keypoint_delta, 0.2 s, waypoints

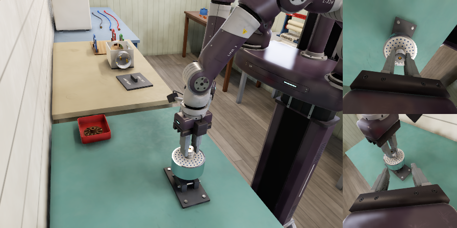R 92 425 701, -27 57 -77, -94 -1 33, 60. L 81 473 579, 1 100 0, 87 -1 49, 27. Base. Camera 620, 3 52 85, 100 -6 0

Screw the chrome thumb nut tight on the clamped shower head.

R500500500500500500500500500 L500500501479500486524500512
